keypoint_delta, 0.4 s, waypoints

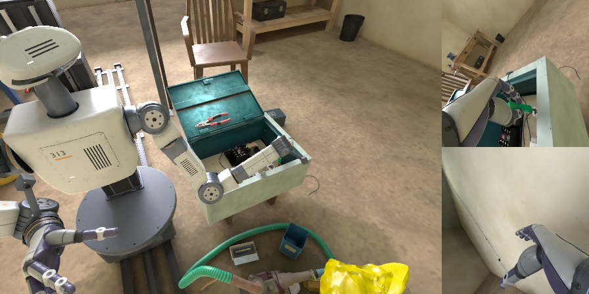R -217 382 127, 100 -1 -6, -6 -41 -91, 96, tips 15 -12 123, 21 106 124, 4 106 125, -13 107 122, -28 104 102. L 271 806 733, -11 97 23, -58 13 -81, 9, tips 15 -33 124, 23 -54 124, 7 -60 126, -10 -43 56, -22 -41 51. Base. Camera 1200, -2 71 70, 100 2 0

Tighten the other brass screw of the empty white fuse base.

R500500500501500500501500500 L495498499512499513507502494t501490497i500502499m499507497r500500501l500500500 B500500500
